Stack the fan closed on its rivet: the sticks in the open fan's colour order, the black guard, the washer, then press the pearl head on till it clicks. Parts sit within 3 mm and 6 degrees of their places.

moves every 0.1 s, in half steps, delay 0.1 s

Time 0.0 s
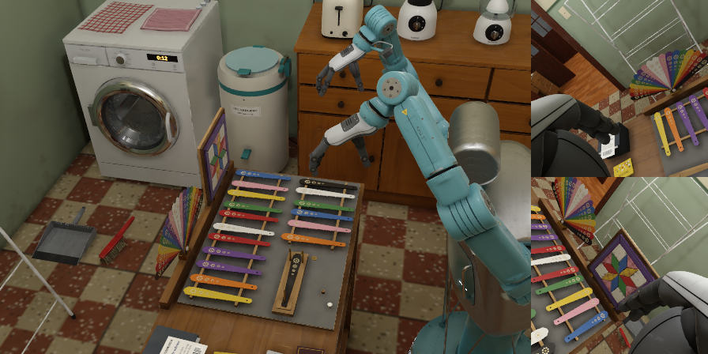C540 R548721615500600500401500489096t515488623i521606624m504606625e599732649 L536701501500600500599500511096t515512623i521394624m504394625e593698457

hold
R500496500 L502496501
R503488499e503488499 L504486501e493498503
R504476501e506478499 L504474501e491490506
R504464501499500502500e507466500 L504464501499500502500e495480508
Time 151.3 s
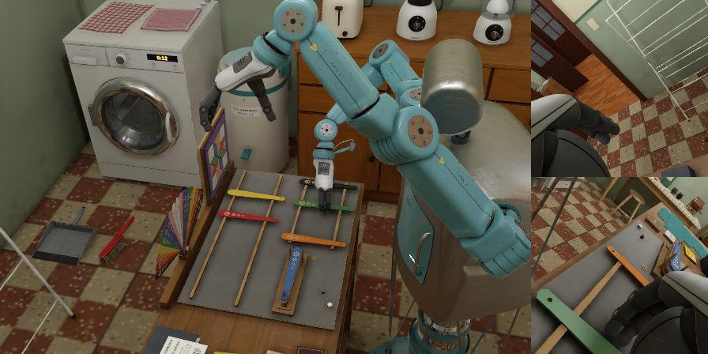C540 R536800580501600496480496402028t515525625i524568625m506569626e586710635 L484649473500600500599500512096t515512623i521394624m504394625e557651457

R500510500t500504500i500497500m500497500
Rt500506500i500495500m500494500
Ri500495500
Ri500498500m500498500
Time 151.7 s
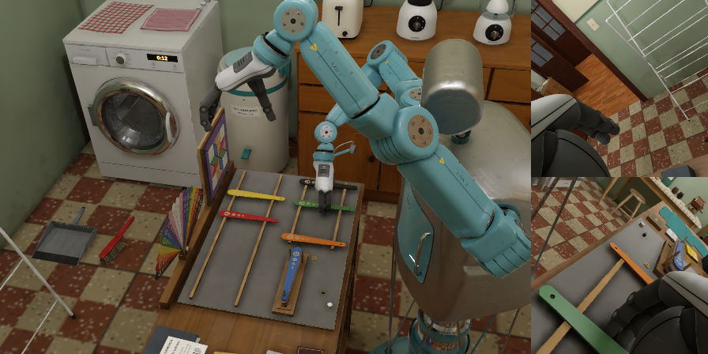C540 R536802580501600496480497402022t516528625i524564625m506564626e584710635 L484649473500600500599500512096t515512623i521394624m504394625e557651457

Rt500505499i499498500m500498499
Rt500506498
R500498500t500507498i500497499m500497499
R500482500t500505499i500497499
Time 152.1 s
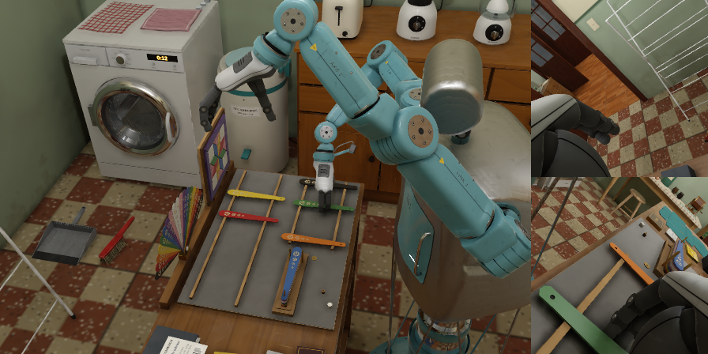C540 R536802580501600496480497402018t516530624i523563626m506563625e584710635 L484649473500600500599500512096t515512623i521394624m504394625e557651457

R497462498e519488503
R490440486
R480430468
R460442440
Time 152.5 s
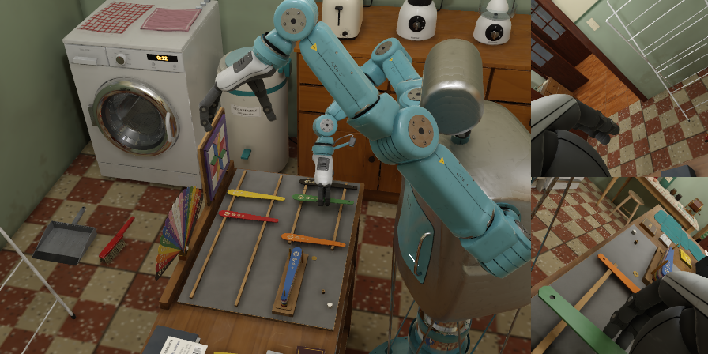C540 R535793578501600496480497402018t515530625i524563625m506563625e587708635 L484649473500600500599500512096t515512623i521394624m504394625e557651457

R445464416501504498500
R442482407501518498500
R446492412502534501500
R458494422501544503500
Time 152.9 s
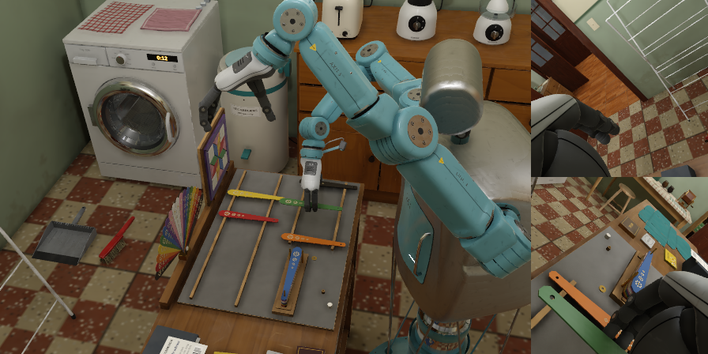C540 R524786561502600498472498404018t515530625i524563625m506563625e575709634 L484649473500600500599500512096t515512623i521394624m504394625e557651457

R468496436501548503500
R474496445499550502500
R476496446499552502500
R475496443501556503500
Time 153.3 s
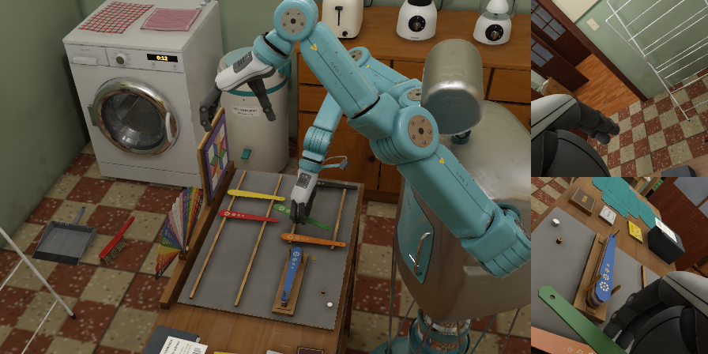C540 R517785548500600498442498419018t515530625i524563625m506563625e563711630 L484649473500600500599500512096t515512623i521394624m504394625e557651457

R473496439502560504500
R474494435501564503500e411540435
R477494432501568503500e405542416
R481494430501568503500
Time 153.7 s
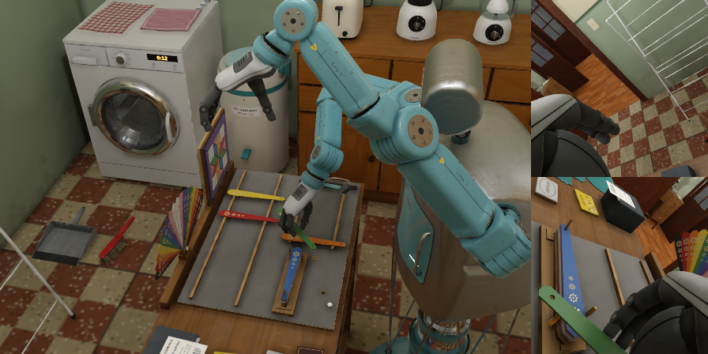C540 R512784535498600500413498451018t515530625i524563625m506563625e548718620 L484649473500600500599500512096t515512623i521394624m504394625e557651457

R483494427502568504500
R487496422503568502500
R489496419503564502500
R490494417503556502500e456534356
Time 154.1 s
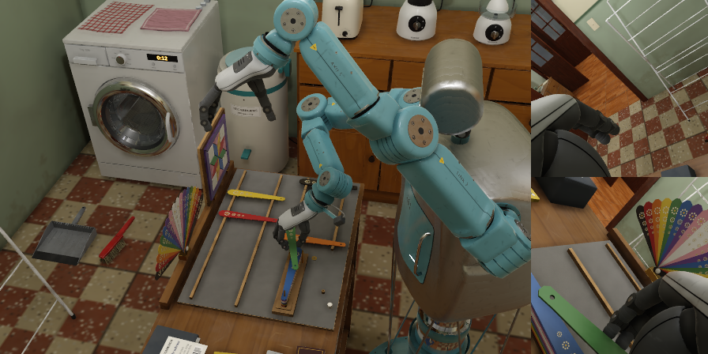C540 R508783519497600503400497498018t515530625i524563625m506563625e529729595 L484649473500600500599500512096t515512623i521394624m504394625e557651457

R492498428502540501500e473520384
R495504449502520501500
R499506473
R499504487499502502500
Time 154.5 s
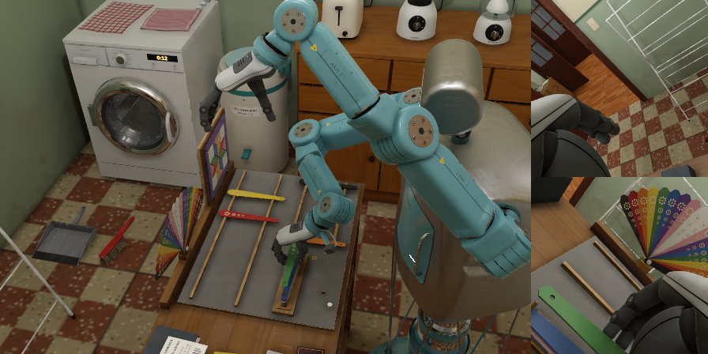C540 R507783506497600505403496522018t515530625i524563625m506563625e523735572 L484649473500600500599500512096t515512623i521394624m504394625e557651457

hold
hold
R500500500
R501508498
R501516498
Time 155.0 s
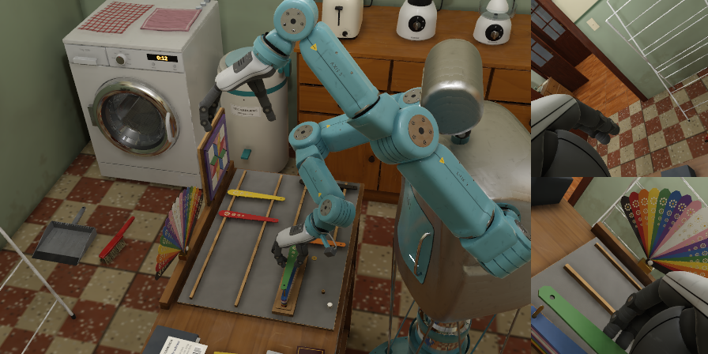C540 R507783505496600504403496523018t515530625i524563625m506563625e523735570 L484649473500600500599500512096t515512623i521394624m504394625e557651457

R501518498
R501516498
R500510500
hold
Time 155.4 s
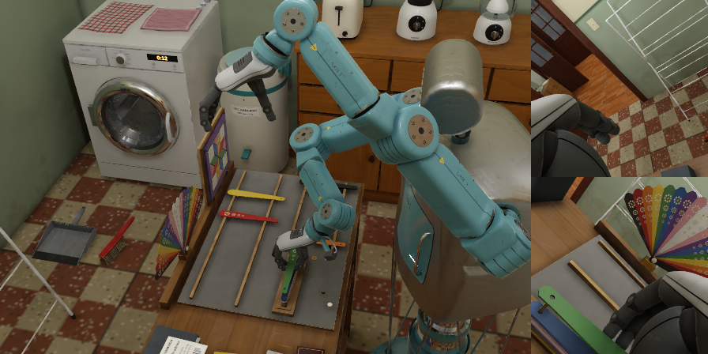C540 R507787505496600504403496522018t515530625i524563625m506563625e523737569 L484649473500600500599500512096t515512623i521394624m504394625e557651457

hold
hold
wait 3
R499504502
R499506502
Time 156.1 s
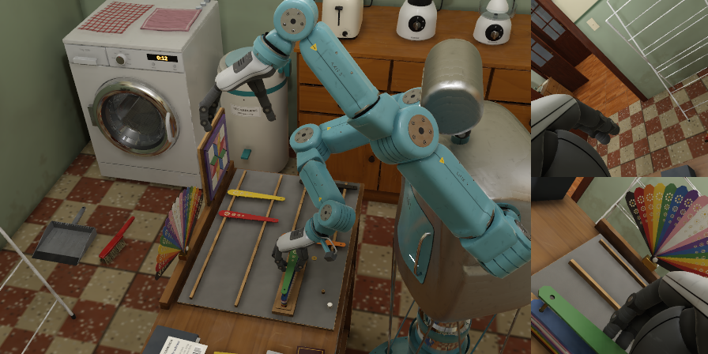C540 R507787505496600504403496523018t515530625i524563625m506563625e524737569 L484649473500600500599500512096t515512623i521394624m504394625e557651457

R500508500
R501508498
hold
hold
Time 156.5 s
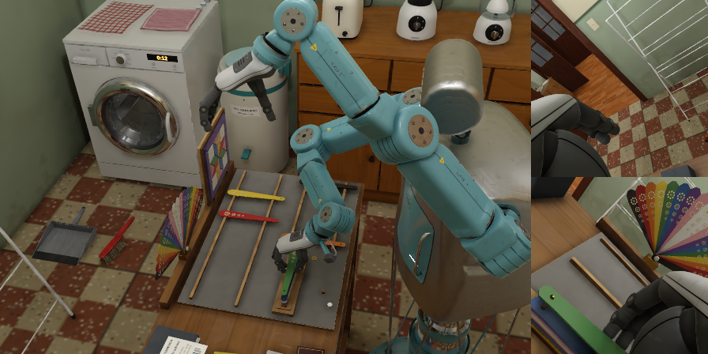C540 R507789505496600504403496523018t515530625i524563625m506563625e524738570 L484649473500600500599500512096t515512623i521394624m504394625e557651457

hold
R499506502
R499512502498498499500
R499518502496498499500
